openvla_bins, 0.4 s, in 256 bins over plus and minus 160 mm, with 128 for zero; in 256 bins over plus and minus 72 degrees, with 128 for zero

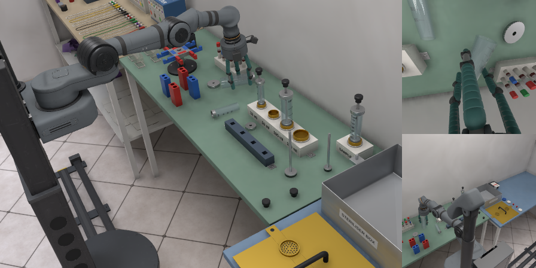R 163 -216 1914, 21 72 66, -90 -12 42, 66. Base. Camera 1069, -13 -79 -60

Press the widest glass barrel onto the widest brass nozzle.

124 104 110 128 128 128 114 128 128 128
